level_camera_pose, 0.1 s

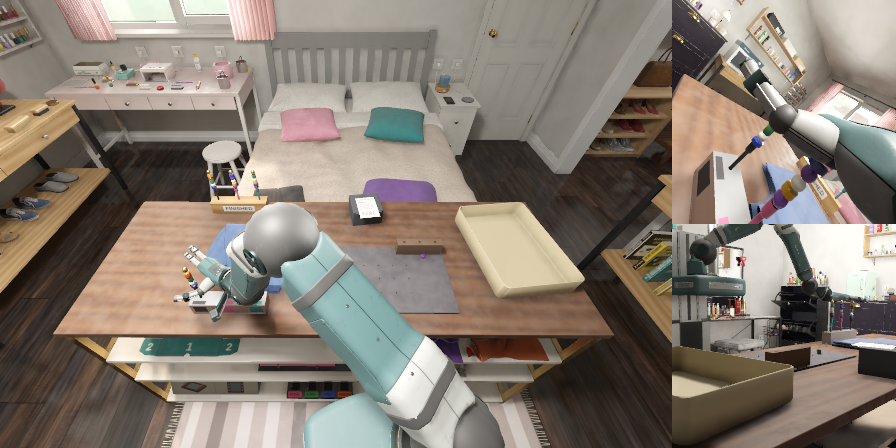R -367 729 490, -36 88 31, -67 -47 57, 90, tips 117 43 38, 27 142 98, 4 153 102. Base. Head -8 47. Camera 1680, 0 72 70, 100 0 0
R408682372464588531433453557090t500500500i500500500m500500500 B500500500 E500500

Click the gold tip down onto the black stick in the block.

R408680372464588531433453557090
